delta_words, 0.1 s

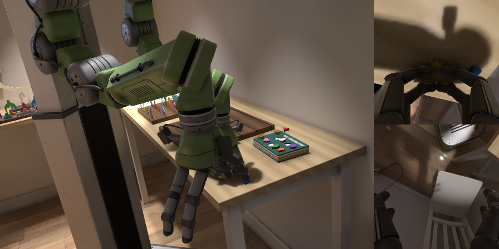R -11 334 503, 0 100 0, 59 0 81, 126, tips 19 -94 133, 18 94 134, -18 95 134, -18 -94 134. L 27 467 844, -7 99 -7, 66 0 -75, 8, tips 19 12 131, 18 -12 131, -18 -7 131, -18 6 131. Base. Camera 454, -5 34 94, 99 16 0

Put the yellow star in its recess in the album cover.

R right 0t500500500i500500500m500499500r500500500 L up 1 away 1 tipaway 0 close 8t500496498i500506497m500506496r500494496 B500500500
